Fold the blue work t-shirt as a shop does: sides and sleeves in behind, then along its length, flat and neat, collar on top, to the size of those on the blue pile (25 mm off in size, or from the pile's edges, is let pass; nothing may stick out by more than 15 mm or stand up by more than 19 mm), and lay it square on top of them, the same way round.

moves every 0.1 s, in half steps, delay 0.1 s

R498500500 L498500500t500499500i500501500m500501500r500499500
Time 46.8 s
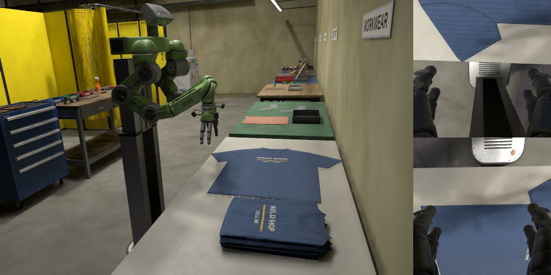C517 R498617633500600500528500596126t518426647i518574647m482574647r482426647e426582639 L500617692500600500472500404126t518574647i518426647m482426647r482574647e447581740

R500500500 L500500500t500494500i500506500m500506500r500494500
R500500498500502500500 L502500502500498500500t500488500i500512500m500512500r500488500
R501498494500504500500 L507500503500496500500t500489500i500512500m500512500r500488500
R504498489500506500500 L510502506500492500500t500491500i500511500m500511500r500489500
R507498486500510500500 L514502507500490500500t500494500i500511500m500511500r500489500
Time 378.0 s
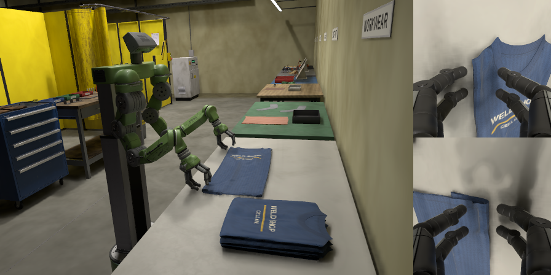C517 R487657582548587486417550524043t519471647i518529647m482530647r482471647e403637633 L528657726548587486583450476043t518529647i518471646m482470647r482530646e430637729

R483490506 L482490504
R484486503e492490508 L484486503e494500499
R486482503 L487484505
R491478504 L489478505
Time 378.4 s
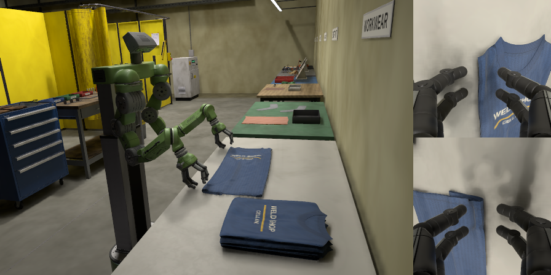C517 R484655582548587486417550524042t519471647i518529647m482530647r482471647e401636634 L525655726548587486583450476043t518529647i518471646m482470647r482530646e428637729

R495474503 L492474502
R496470501 L496470501
R502468498500500502500 L502468500500500502500
R508468498504500507500 L510466498502500508500
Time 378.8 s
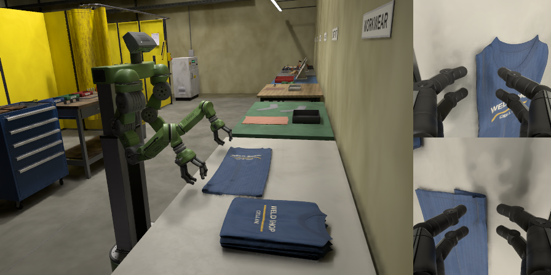C517 R483649583548587486417550524042t519471647i518529647m482530647r482471647e401634634 L524649727548587486583450476043t518529647i518471646m482470647r482530646e429636729

R512468497505500511500 L513468495503500512500
R514470497503500512500 L515470495503500512500
R511472495502500510500 L514472497504500509500
R512472497504500509500 L512472497504500509500
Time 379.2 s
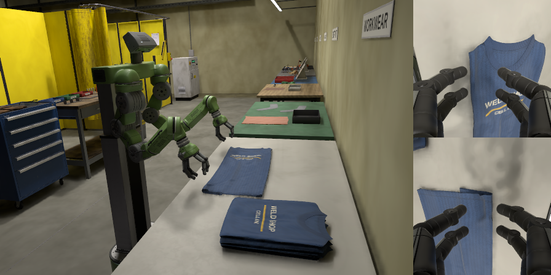C517 R486643582541590488413543525042t519471647i518529647m482530647r482471647e408630629 L527643726541590488587457475043t518529647i518471646m482470647r482530646e437631730

R508474498504500509500 L510474498502500508500
R508476498502500508500 L507478496502500508500
R506482499501500506500 L508482498501500506500
R506486499501500504500 L506484499501500504500
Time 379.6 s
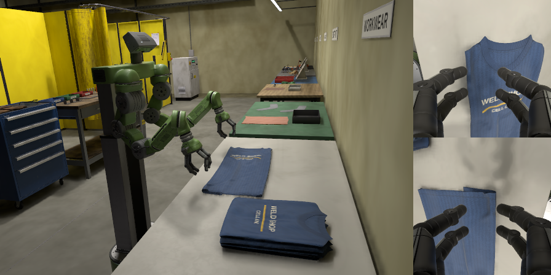C517 R488638582535593490411537526042t519471647i518529647m482530647r482471647e413624625 L529638725535593490589463474043t518529647i518471646m482470647r482530646e444626730

R504488499501500504500 L504488499501500504500
R500492500 L500492500
R498494498 L500494500
R498498500
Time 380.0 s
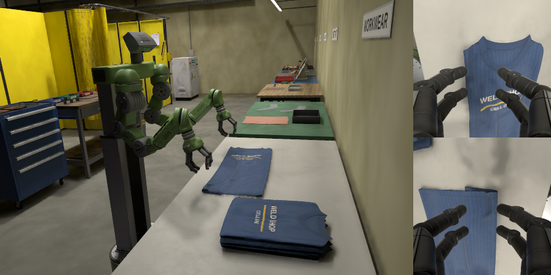C517 R488637581533594491410535526042t519471647i518529647m482530647r482471647e416621624 L530636725533594490590466474043t518529647i518471646m482470647r482530646e447622730

hold
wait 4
R500500500
hold
hold
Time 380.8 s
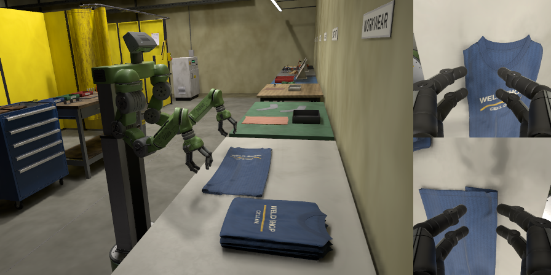C517 R489637581533594491410535526042t519471647i518529647m482530647r482471647e416621624 L530636725533594490590465474043t518529647i518471646m482470647r482530646e447622730

hold
B500498503
B498493510
B496485521
B494477531
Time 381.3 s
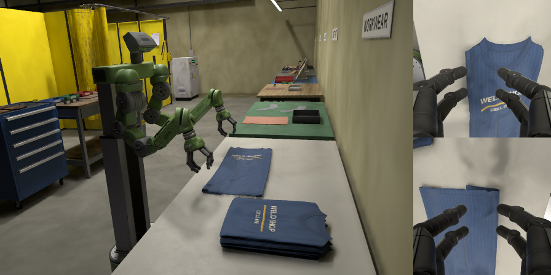C517 R490637582533594491409535524042t519471647i518529647m482530647r482471647e416621623 L529637727533594490591466476043t518529647i518471646m482470647r482530646e446622729

L495496495502500500500 B493470541
Re502502500 Le496492499 B492464550
L497498497 B492458558
B491453566
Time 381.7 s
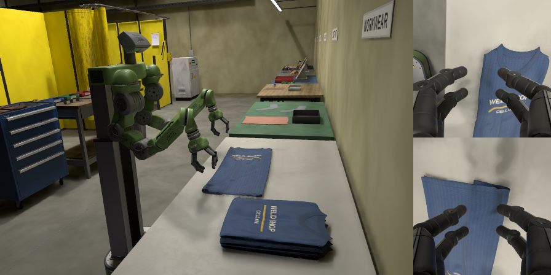C517 R496636582534594495407535513042t519471647i518529647m482530647r482471647e418622615 L516636731534594495593466487043t518529647i518471646m482470647r482530646e435622724

B490449571
B489445576
B489443580
B489441582
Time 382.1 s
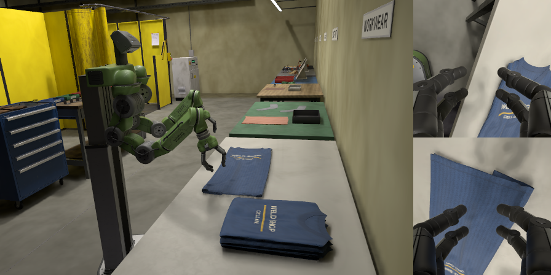C517 R507636586534594503406535493042t519471647i518529647m482530647r482471647e423622601 L495636735534594503594466507043t518529647i518471646m482470647r482530646e417621711

B489441583
B489441582
B489443580
B489445575
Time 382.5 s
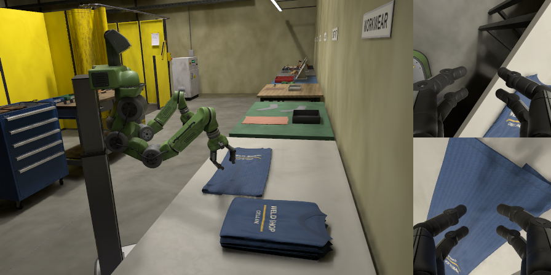C517 R518637592533594511411535470042t519471647i518529647m482530647r482471647e433622587 L470636734533594511589466530043t518529647i518471646m482470647r482530646e400621693

B490449571
B491453565
B492459558
B492464550
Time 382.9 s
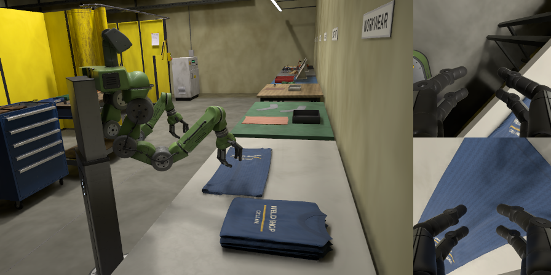C517 R526637599530594518419535453042t519471647i518529647m482530647r482471647e444622577 L450636728530594517581465547043t518529647i518471646m482470647r482530646e390621673

B493471541
B495478531
B497486521
B498493510
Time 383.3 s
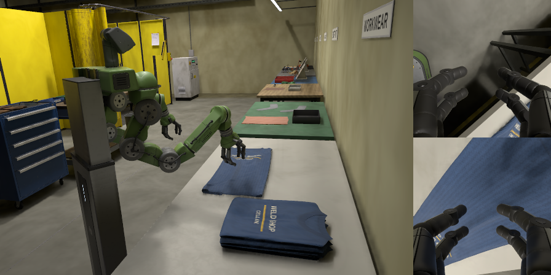C517 R530637604528594521425535444042t519471647i518529647m482530647r482471647e451622572 L440636724528594521575466556043t518529647i518471646m482470647r482530646e386621661

hold
hold
hold
hold
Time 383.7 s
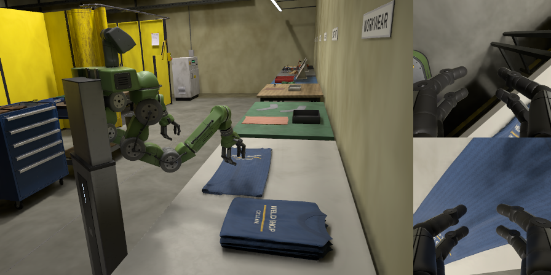C517 R530637605527594521425535443042t519471647i518529647m482530647r482471647e452622572 L439636724527594521575466557043t518529647i518471646m482470647r482530646e386621659

hold
hold
hold
hold
R500498500t500499500i500501500r500499500 L502498498t500501500i500499500
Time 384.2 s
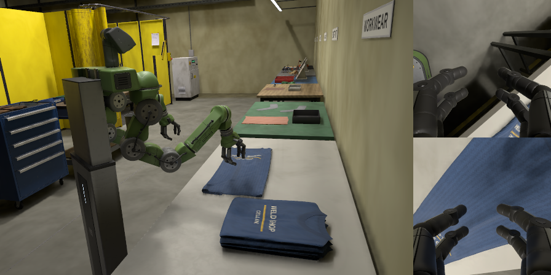C517 R530637604527594521425535443042t519471647i518529647m482530647r482471647e452622571 L439636724527594521575466557043t518529647i518471646m482470647r482530646e385621659

R500498502500498500500 L505498495
R505500505498498500500 L510498492498498500500
R508500507496496501500 L518500488498496500500
R510498510496494501500 L525500484496494501500
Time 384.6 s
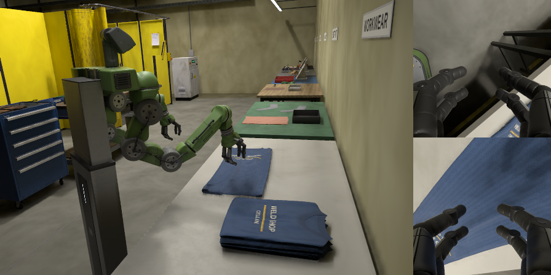C517 R531637605527594520426534442044t519470647i518530647m482530647r482470647e453621572 L441636723527594520574466558044t518530647i518470646m482470647r482530646e386621659

R513498513496494501500 L530500479496494501500
R516498517494492501500 L536498476496494501500
R518500518495492503500 L541498473496492501500
R521500520495490503500e516494509 L546500467494490501500e520488500
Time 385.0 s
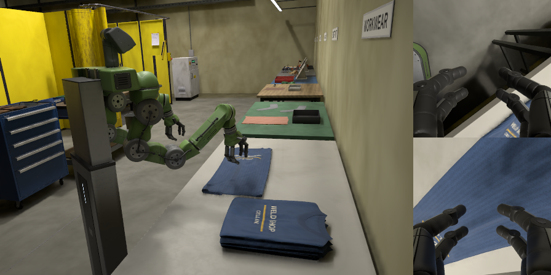C517 R534637609524595518429530437044t519470647i518530647m482530647r482470647e457619574 L448636718525595519572469562044t518530647i518470646m482470647r482530646e389620659

R521502522494490501500 L550500465494490501500
R524500523493488504500 L553500462494490501500
R524502525491486504500 L557502459492488502500
R526500527493486504500 L562500454492488502500
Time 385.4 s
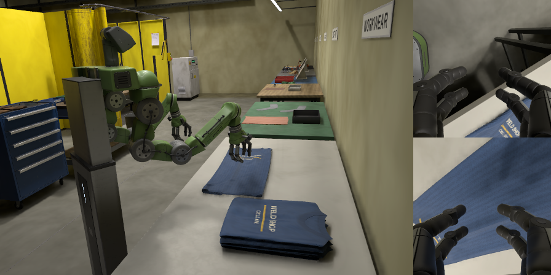C517 R539637613520597515433525430044t519470647i518530647m482530647r482470647e463616578 L459637711522596517567473569044t518530647i518470646m482470647r482530646e394618660

R529502528493486504500 L563500451492488502500
R529502528493486504500 L563500449492486502500
R527502529493486504500 L564502447492484502500
R527502529493484504500 L564502445492486502500
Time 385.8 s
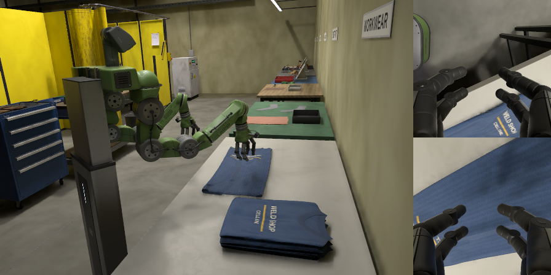C517 R545638620515598511440518422044t519470647i518530647m482530647r482470647e471611583 L473637700518597513560478577044t518530647i518470646m482470647r482530646e402616660

R527504529493484504500 L564502445491486504500
R527502529495482503500 L563502443491482504500
R524502527495482505500 L561502442491480504500
R524504525493482506500 L558504438491480506500
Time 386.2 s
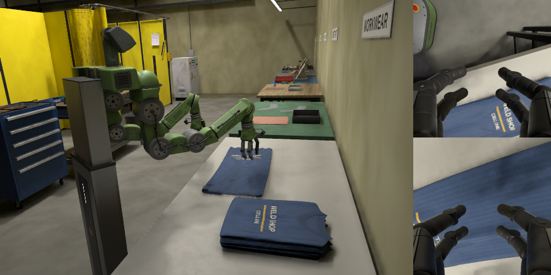C517 R551639626510599507450512414044t519470647i518530647m482530647r482470647e479606588 L487638688513599509551485585044t518530647i518470646m482470647r482530646e413613659

R524504525493480506500 L554504439492480508500
R522504526495480505500 L552506439492482508500
R520504524495482505500 L548506440491482506500
R519506522495486505500 L547506443493484506500
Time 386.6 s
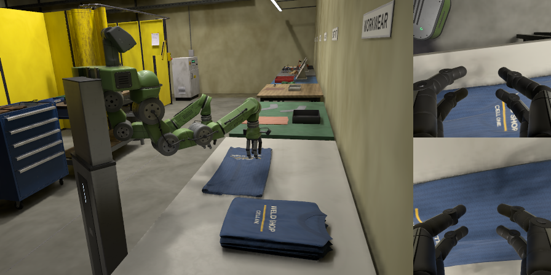C517 R556641631504600503462505408044t519470647i518530647m482530647r482470647e487600593 L499640675506600505539493592044t518530647i518470646m482470647r482530646e425609656

R517506521497488505500 L543508445493486506500
R514506519497490505500 L542510450495490505500
R514508519498492502500 L539510455497492503500
R512508518500494500500 L536510459498494500500
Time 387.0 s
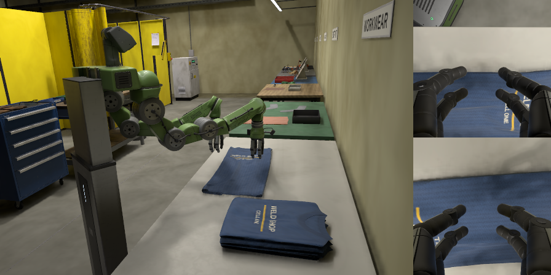C517 R561643635500600500470500405044t519470647i518530647m482530647r482470647e493595598 L508642664500600501530499595044t518530647i518470646m482470647r482530646e435606653

R511508514 L531510465
R509510512 L526512470
R506514511 L523516473498500498500
R504516509 L520518479
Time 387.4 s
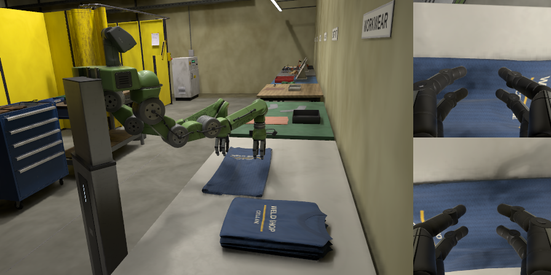C517 R564646639500600500472500404044t519470647i518530647m482530647r482470647e496593600 L516645656499600501528500596044t518530647i518470646m482470647r482530646e442606650

R504514507 L515518484
R501512504 L508512490
R500504502 L503506493
R498500500500500500500
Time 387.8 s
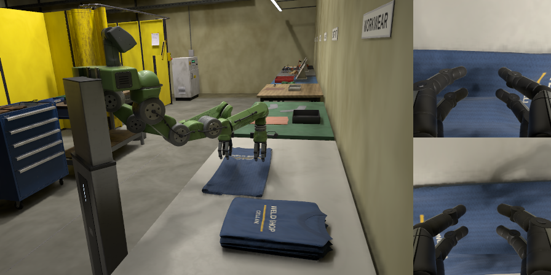C517 R565649640500600500472500404044t519470647i518530647m482530647r482470647e498594601 L519649653500600500528500596044t518530647i518470646m482470647r482530646e444606648

L498500500
hold
L496498501
hold
hold
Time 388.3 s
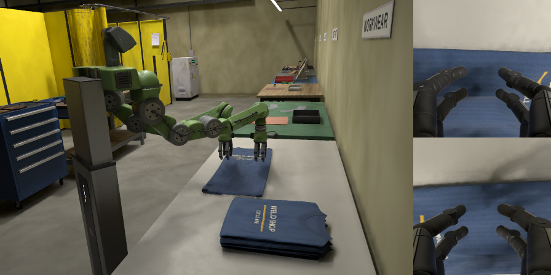C517 R565649640500600500472500404044t519470647i518530647m482530647r482470647e498594602 L519649653500600500528500596044t518530647i518470646m482470647r482530646e444606648

R494496499 L494498501
L495498503
hold
hold
hold
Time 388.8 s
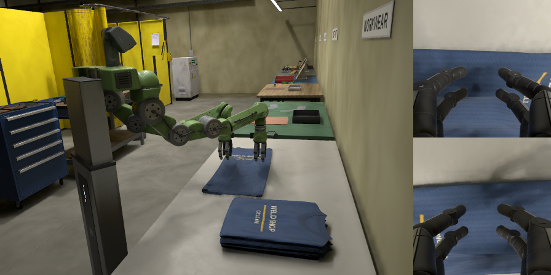C517 R565649640500600500472500404044t519470647i518530647m482530647r482470647e498594602 L519649654500600500528500596044t518530647i518470646m482470647r482530646e444606648

R496500501 L496500499
R498502500 L498502498
R498506500 L498506498500498500500
R500510500500498498500 L500510498
R500516502 L500514498
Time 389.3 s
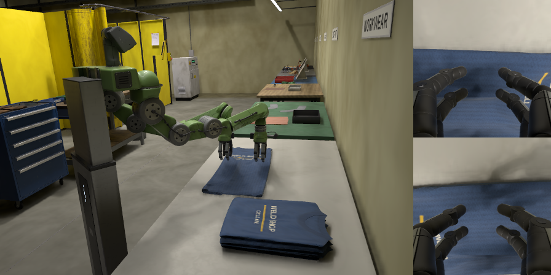C517 R565650640500600500472500404044t519470647i518530647m482530647r482470647e498594602 L519650653500600500528500596044t518530647i518470646m482470647r482530646e444606648

R500518502500498500500 L502518498500498500500
R502520500500498500500 L500520500
R502520500 L500522500
R500522500 L498522500
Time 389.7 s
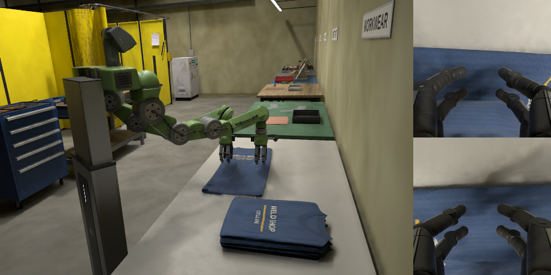C517 R566654640500600500473500404044t519470647i518530647m482530647r482470647e498595602 L520654653499600500526500596044t518530647i518470646m482470647r482530646e445607648

R498520500 L498520498
R496518499 L498518498
R498514498 L498514500
R496510499 L496510501
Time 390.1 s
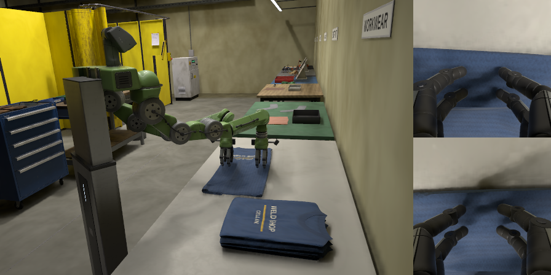C517 R566659641500600500474500404044t519470647i518530647m482530647r482470647e499597602 L520659653499600500526500596044t518530647i518470646m482470647r482530646e444609648

R496504499 L496506501
hold
hold
R498498498
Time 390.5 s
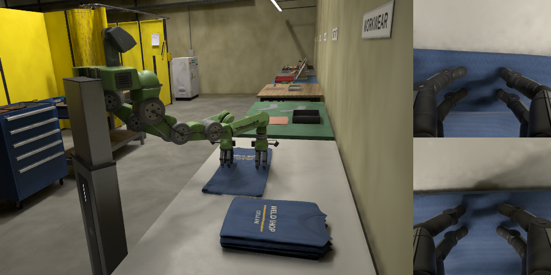C517 R566661640500600500474500404044t519470647i518530647m482530647r482470647e499598602 L520661653500600500526500596044t518530647i518470646m482470647r482530646e444609648

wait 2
R496500501 L496500501
R496502501 L496502501
R496502499 L496504501
hold
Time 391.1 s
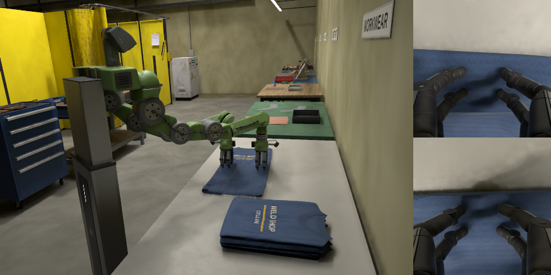C517 R566661640500600500474500404044t519470647i518530647m482530647r482470647e499598602 L520661653500600500526500596044t518530647i518470646m482470647r482530646e444609648

R496500499
R496502499 L496502499
hold
R496502501m500501500 L498502500
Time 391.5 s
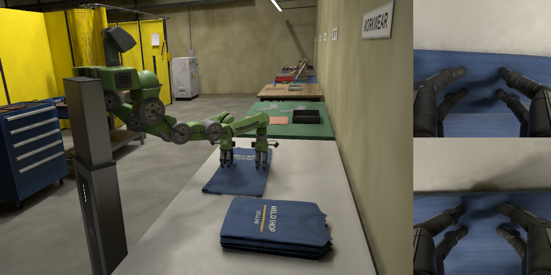C517 R566662640500600500474500404044t519470647i518530647m482529646r482470647e499598602 L520662653500600500526500596044t518530647i518470646m482471647r482529646e444610648

L498504500m500499500r500501500
hold
hold
Rt500503500i500498500m500498500r500502500 Lt500498500i500502500m500502500r500499500
R496502499t500505500i500495500m500495500r500505500 L496504501t500495500i500505500m500505500r500496500
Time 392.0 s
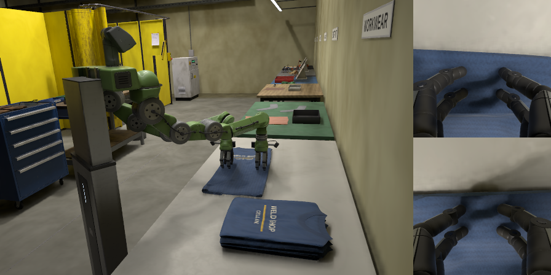C517 R566662640500600500474500404044t519470647i518530647m482530646r482470647e499598602 L521662653500600500526500596044t518530647i518470646m482471646r482530646e444609648

Rt500505500
Rt500505500i500495500m500495500r500505500 Lt500495500m500505500r500496500
Rt500505500i500495500m500495500r500505500 L496506501t500495500i500504500m500505500r500496500
R498502500t500505500i500495500r500505500 Lt500495500i500504500r500496500
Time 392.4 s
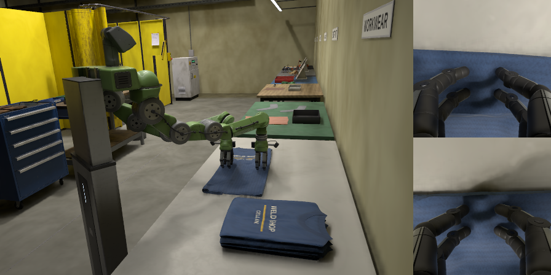C517 R566662640500600500474500404034t519475647i518525647m482525646r482475646e499598602 L520662653500600500526500596035t518525647i518474646m482475646r482526646e444609648

Rt500506500i500495500m500496500r500505500 Lt500495500i500504500m500505500
Rt500506500i500495500m500496500r500505500 Lt500495500i500504500r500496500
R496504499t500506500i500495500m500496500r500505500 Lt500495500i500504501m500504501
Rt500506500i500495500m500496500r500505500 Lt500495500i500504501m500504501r500496501
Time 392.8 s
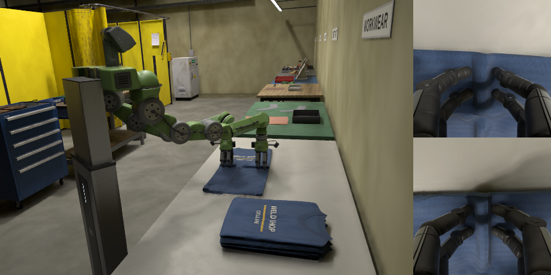C517 R566662640500600500474500404023t519482647i518521647m482521646r482480646e499598602 L521662653500600500526500596026t518520647i518478646m482479646r482522646e444609648

Rt500506500i500495500m500496500r500505500 Lt500495500i500504500m500505500
Rt500506499i500495500m500496500r500505500 Lt500495500i500505500m500506500r500496501
Rt500506499i500495500m500496500r500505500 Lt500494500i500506500m500506500r500495500
Rt500506499i500494500m500495500r500505500 Lt500494500m500506500r500495500
